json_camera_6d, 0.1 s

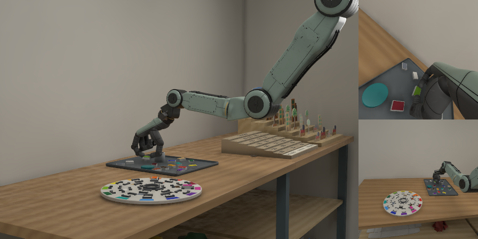R -121 148 1977, 0 99 10, -89 -4 44, 12, tips 23 34 129, 23 77 130, 8 52 78, -13 50 70. Base. Camera 364, 0 -100 -10
{"arm": {"position": [-0.121, 0.148, 1.977], "rotation": [-0.446, 0.091, -0.890, -0.895, -0.041, 0.444], "gripper": 0.012, "thumb": [0.023, 0.034, 0.129], "index": [0.023, 0.077, 0.130], "middle": [0.008, 0.052, 0.078], "ring": [-0.013, 0.050, 0.070]}, "base": [0.000, 0.000, 0.000]}

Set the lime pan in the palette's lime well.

{"arm": {"position": [-0.129, 0.147, 1.933], "rotation": [-0.405, 0.093, -0.910, -0.914, -0.036, 0.403], "gripper": 0.000, "thumb": [0.023, 0.040, 0.127], "index": [0.024, 0.071, 0.128], "middle": [0.008, 0.053, 0.077], "ring": [-0.013, 0.051, 0.068]}, "base": [0.000, 0.000, 0.000]}
